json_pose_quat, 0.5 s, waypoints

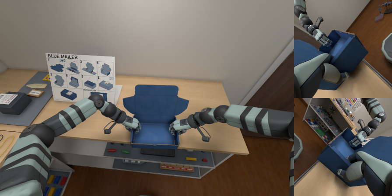R 473 -111 856, -1 6 -100, 3 100 6, 4, tips 13 34 102, 17 50 104, 4 52 104, -10 54 101. L 471 117 839, -1 -4 -100, -4 100 -4, 4, tips 12 -31 104, 18 -47 104, 3 -47 104, -10 -47 101. Base. Head 6 49. Camera 133 8 1511, 66 7 -75, 11 -99 0
{"right": {"position": [0.473, -0.111, 0.856], "rotation": [0.003, -0.016, -0.999, -0.030], "gripper": 0.004, "thumb": [0.013, 0.034, 0.102], "index": [0.017, 0.050, 0.104], "middle": [0.004, 0.052, 0.104], "ring": [-0.010, 0.054, 0.101]}, "left": {"position": [0.471, 0.117, 0.839], "rotation": [0.004, 0.020, -1.000, 0.020], "gripper": 0.004, "thumb": [0.012, -0.031, 0.104], "index": [0.018, -0.047, 0.104], "middle": [0.003, -0.047, 0.104], "ring": [-0.010, -0.047, 0.101]}, "base": [0.000, 0.000, 0.000], "head": [0.105, 0.847]}

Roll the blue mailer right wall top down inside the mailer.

{"right": {"position": [0.472, -0.105, 0.857], "rotation": [0.004, -0.016, -0.999, -0.030], "gripper": 0.000, "thumb": [0.012, 0.033, 0.102], "index": [0.017, 0.051, 0.104], "middle": [0.004, 0.053, 0.104], "ring": [-0.010, 0.055, 0.101]}, "left": {"position": [0.471, 0.115, 0.839], "rotation": [0.004, 0.019, -1.000, 0.022], "gripper": 0.000, "thumb": [0.016, -0.058, 0.089], "index": [0.017, -0.035, 0.099], "middle": [0.004, -0.042, 0.101], "ring": [-0.010, -0.046, 0.100]}}
